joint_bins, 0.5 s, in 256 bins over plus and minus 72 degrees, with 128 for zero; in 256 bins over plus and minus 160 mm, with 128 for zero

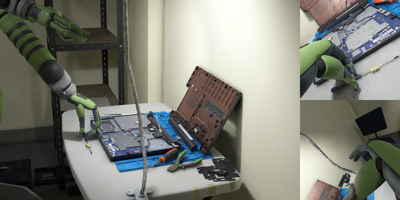R joints 19 -29 1 136 79 -24 -14, 470 -489 415, 88 7 -47, 4 -100 -7, 118, tips 15 -28 141, 23 110 144, 6 110 144. L joints -75 73 -26 81 -28 35 85, 479 -329 28, -4 0 -100, -100 -4 4, 21, tips 15 -23 147, 23 -58 144, 6 -59 144. Torso joints 351. Camera 354 -1687 597, 25 92 -31, 97 -26 0

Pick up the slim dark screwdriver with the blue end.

128 128 128 128 128 128 128 255 128 128 128 128 128 128 128 128 128 128 130 128 128 128 127 129 46 128 128 128 128 128 128 128 128 128 128
